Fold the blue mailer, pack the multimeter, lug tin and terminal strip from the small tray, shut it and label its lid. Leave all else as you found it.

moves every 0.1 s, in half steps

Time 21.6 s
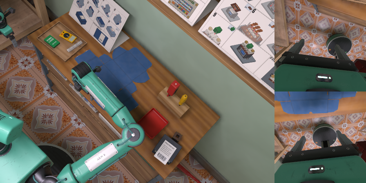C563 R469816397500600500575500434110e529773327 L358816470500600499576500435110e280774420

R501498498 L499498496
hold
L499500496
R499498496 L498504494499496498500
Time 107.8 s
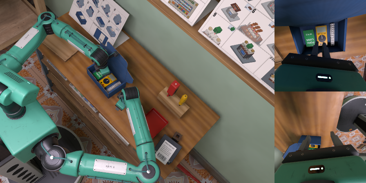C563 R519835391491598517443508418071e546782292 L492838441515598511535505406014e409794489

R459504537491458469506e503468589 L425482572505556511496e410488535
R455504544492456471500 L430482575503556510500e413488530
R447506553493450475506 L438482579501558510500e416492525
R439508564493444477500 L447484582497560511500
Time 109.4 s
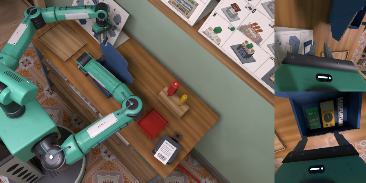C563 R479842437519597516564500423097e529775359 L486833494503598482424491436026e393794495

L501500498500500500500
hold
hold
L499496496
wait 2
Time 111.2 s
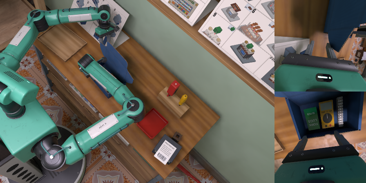C563 R481845436518597516564500423097e530776358 L492837486506592462426479436044e397799494

R497520497 L482508468474496497510
L472502469479494494500
L475494466481494485503
L492480457485494469500
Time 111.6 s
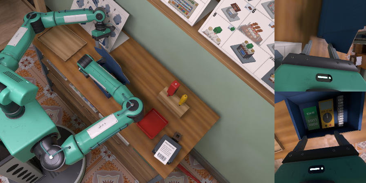C563 R480845436519597516564500423097e529776358 L487838479514584447427473437056e389806495

L510468447487492454497
L526464447491494455500
L536468452496496464484e485516500
L541478461502498477500
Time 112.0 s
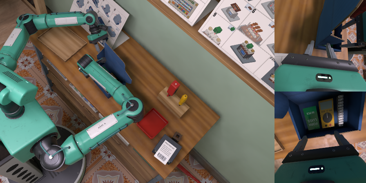C563 R480845436519597515564500423097e530777358 L490832470538573444424489436043e379811496

L537488470504500486477
L527494484
L515498496501500498482
L506498500
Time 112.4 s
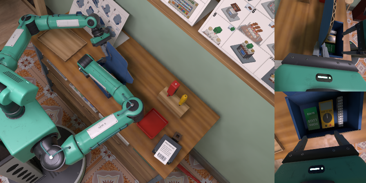C563 R481845436519597516564500423097e529777358 L497830465544571445424498436007e382812496

hold
hold
R499506498 L492498500500498500521
R503490495501500502488 L476498503502496501534
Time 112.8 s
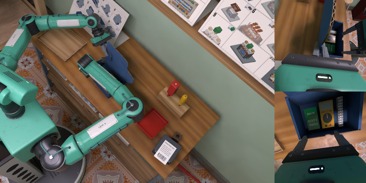C563 R481845436519597516564500423097e529777358 L497830465544571444423497436008e382812496

R517474478501512504500 L458500521513498509500
R532462459502526508474 L443498533522496519508
R552462441504542515500 L434500517527484528500
R570470432505554524483 L431506491526470532508e463454509
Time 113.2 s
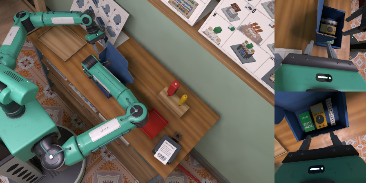C563 R485840431517598514553504415068e535775348 L487830471539580454426497433047e375806498

R580476431506564529500 L432512461522454533500
R582480437506568529483 L438514439519444530510
R582482445506570529500e531516393 L454514428516438527500
R583482455502572529486e521512408 L472514427514436521510
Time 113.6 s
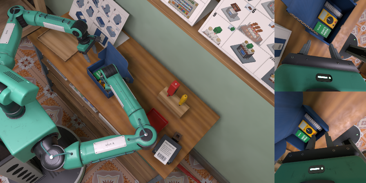C563 R504834415501599515499515401034e544778324 L473833460529594483460496408065e371799499

R584482465498574530500e514512425 L497516424511432518500
R583484476496572530489 L516516425510428512511
R585482486494572529500 L528516423509426508500
R586484494493568527504 L534516423506428507506
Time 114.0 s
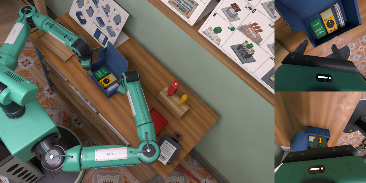C563 R523831410487598516445507417007e546781310 L475837444522597505512503401086e389795496

R584490515494552523500 L541518426503432503500
R583500536495534520513 L544520429499440498503
R576508555496518516500e496512559 L544520435496450493500
R568512561496506509500 L541518446495460491500
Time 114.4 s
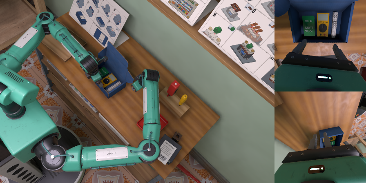C563 R539830414477596518424494436023e546783314 L483841430517597515550504414095e411796488

R545508547499500504503 L529512462496472493500
R522504527 L514506477499484496500
R505500511 Le509496495
R499498502 L499498496499500498500
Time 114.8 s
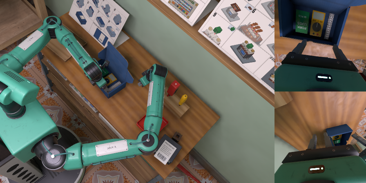C563 R548832423473595517423490437026e545785322 L489843423518597516565501424095e418797484

L498498501
hold
R498498501498500501500
R498498499
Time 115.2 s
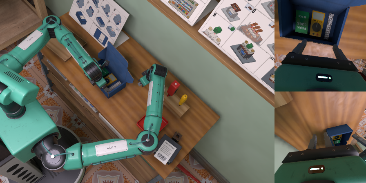C563 R548832423474595517423490436026e545785323 L489843423519597516565500424095e418797484

hold
hold
hold
R496498501
L496500501
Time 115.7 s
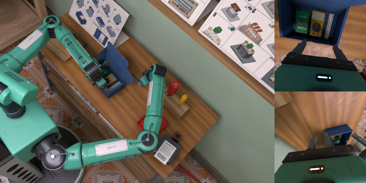C563 R548832423474595517423490437026e545785323 L489843423519597516565500424095e418797484

hold
hold
hold
R484504509500500508503 L495504504
R470514519499502517508 L492512509
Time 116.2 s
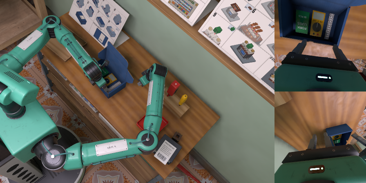C563 R547832424471594517424488437029e545785324 L488844424519597516565500424095e417797484

R466522527497502524500 L494520508
R466522527498502528510 L497520503
R465516510497502526500 L498516499
R465508487499504519510 L498518499
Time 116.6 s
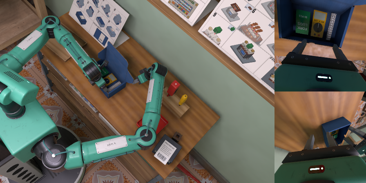C563 R540837428455588515426473438044e544791330 L488846425519597516565500424095e416799485

R465498479504504513500 L498520499
R463492482509504508503
R456480498519504501500e508500462
R451468516532504495497
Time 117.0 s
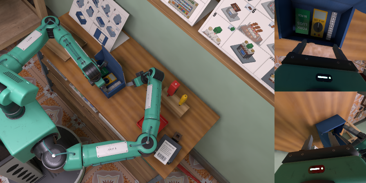C563 R532836425451584523426473438056e546793321 L487847424519597516565500424095e416799485

R453462532533504490500
R458468543526502490485
R466478547519502492500
R475488543512502492476
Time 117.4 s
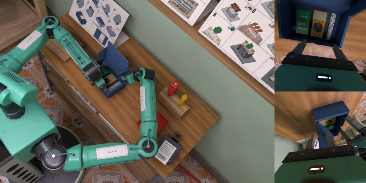C563 R524830433457581540424491436038e546793319 L488847425520597516565500424095e416799485

R489492528
R499496517502500499481
hold
R499498504
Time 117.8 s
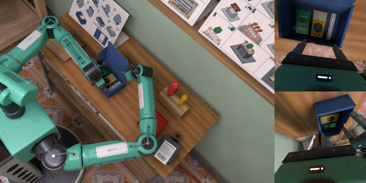C563 R523829437459581542424494436006e546792322 L488847425520597517565500424095e416799485

hold
hold
R498498492502502499521 L498504499
R498498478501502498535 L496488501499504502497
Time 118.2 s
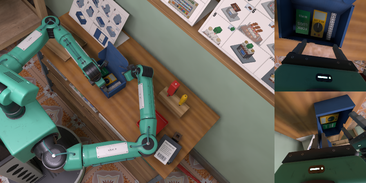C563 R523829436459581542424495436022e546792322 L488846425519597516565500424094e416799485

R512498457494502495500 L485474513499514502500
R527492442489500491511 L471464529496526501493
R530476447490500486500 L458470550494544500500
R525458464491500484504e499458484 L452480564493560496492
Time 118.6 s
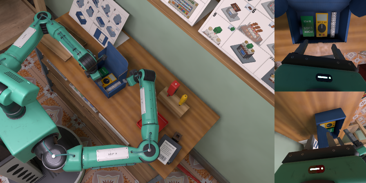C563 R528826426465586537423497436048e547789314 L482840433522597508543497410077e406797490

R514436483493500483500 L450490573491570492500
R504422499495500483503 L453496574493576490492
R496420507497500484500 L461500568494580487500
R493424512500500487500 L471500558496580485494
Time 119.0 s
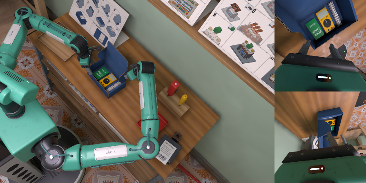C563 R529812426475590535423503436050e545778315 L474840446528595490495491401069e379801498

R489428518503500489500 L485502548496578480500e430518504
R483432526504500491504 L495502539500576477495e448520501
R476442532504500493500 L501504531499570475500e468520499
R472452539502500491500 L505504524500562477500
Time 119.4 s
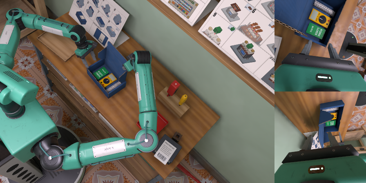C563 R525796432482591537423510437054e543770321 L472841456533589468438495422058e366805498

R464464554499500488500 L504504515501546483500
R456476565496502487500e467460578 L503502510501530489500
R453490568494502485500e461464582 L501502504500514494500
R456498565494502485500e460472583 L500500500501504498497
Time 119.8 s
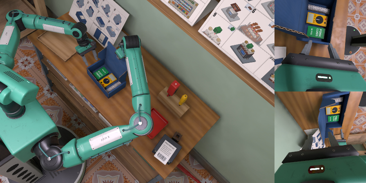C563 R516792446491594533424515437054e536762336 L473841458533586462424500435058e365807498

R468500547497502490500
R484500523498502494500 L499500496500500500500
R495498506
L501498496
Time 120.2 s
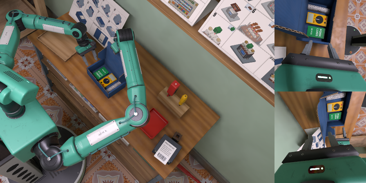C563 R513792452495595532424517437054e532759345 L473842458533586462424500436055e365807498

hold
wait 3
R501498496
R503500495 L501498496
hold
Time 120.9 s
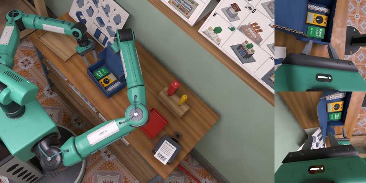C563 R513792452495595532424517437054e532759345 L473841458533586462424500435055e365807498

R501498496
hold
hold
R498518494500500500482 L502512493
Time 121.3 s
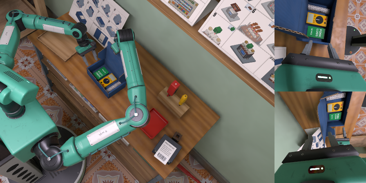C563 R513793452495595532424517437054e532759344 L473842458533586462424501435055e365807498

R500538494500500500460 L505528490500498500500
R500544494500500500460 L506534492
R498536494502500499468 L503530497
R491522490503500497500 L498522499
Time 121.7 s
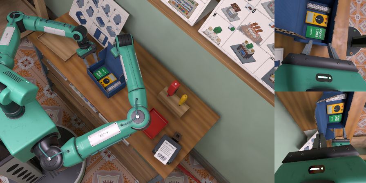C563 R513800450496594533424518437003e534763343 L474846457533586461424500435054e366810498

R488516487506500492500
R496520495515500479500
R507526502525500466500 L501520498504500501500
R512534507532500459500
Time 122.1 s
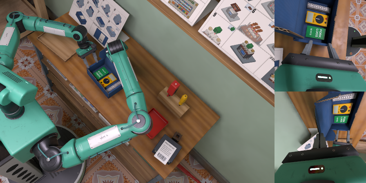C563 R512801450509589544428537441002e535761338 L474846457533586461424500435054e366810498

R518540513532500459500
R526548519531500462500
R532554524529500464500 L499520498
R534562525527500465500e509534508
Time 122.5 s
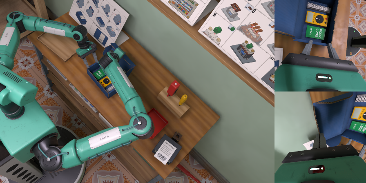C563 R518809455536565567448574457002e537763335 L474846457533586461424499434055e366810498

R535568527526500467500e509548516
R534574525525500470500e511566522
R532574524522500475500e510570520
R518548513513500486500e504548515
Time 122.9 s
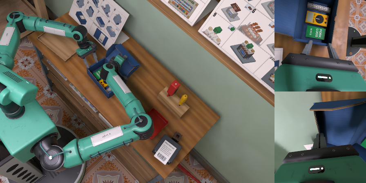C563 R525823461548543577466590472002e539775339 L474846457533586461424499435055e366810498

R505520503
R499502498500502500500
hold
R501504498
R498498494
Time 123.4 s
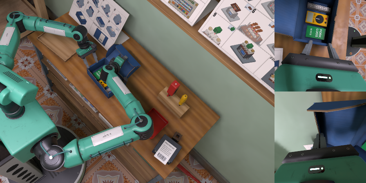C563 R525823461549541577467590473002e540778339 L474846457533586461424499435055e366810498

R479474479
R457448458
R441446446498500501500e497458482
R433458440498500501500e494462487
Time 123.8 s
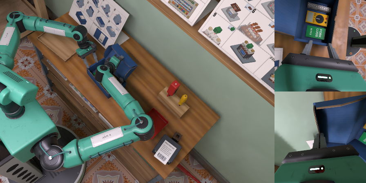C563 R519816455549541577467591473002e539772336 L474846457533586461424499435055e366810498

R427476436498500501500e494472493
R422490433500500500500e496482499
R422498433e495488506
R428498438501500502526e495490510
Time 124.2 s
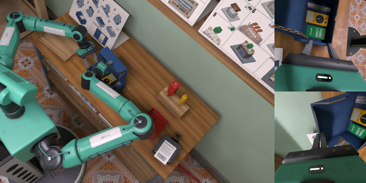C563 R501810440551538577469592475004e538767336 L474846457533586461424499435055e366810498

R457498460
R485494486497500503532
R491474492488502510500
R489452491480506516500
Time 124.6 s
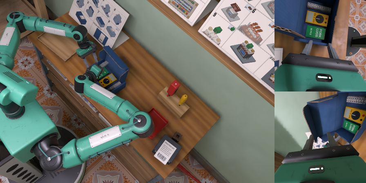C563 R495808435550543576466590472048e537764337 L474846457533586461424499435055e366810498

R512442507468516520500
R539446528460522520504
R547450538460522520500
R543456533463520517500
